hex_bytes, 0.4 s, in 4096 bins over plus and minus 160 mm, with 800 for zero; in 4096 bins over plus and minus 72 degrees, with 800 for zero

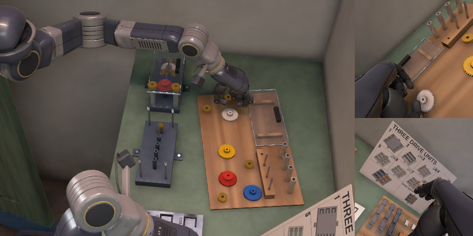R 4 861 395, 0 100 0, 100 0 -9, 96, tips 15 -12 123, 21 106 124, 4 106 125, -13 107 122, -28 104 102. L 163 1117 972, 1 100 -1, -98 1 18, 12, tips 17 -28 106, 17 -66 108, 7 -43 74, -10 -40 66, -22 -39 59. Base. Camera 1166, 1 77 64, 100 -1 0

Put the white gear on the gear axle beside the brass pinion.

8008008008008008000008008008008008008008008008008008008008008008007EF7F28B07FB8017FDDF2800800800800800800800800800800800800800800800800800800
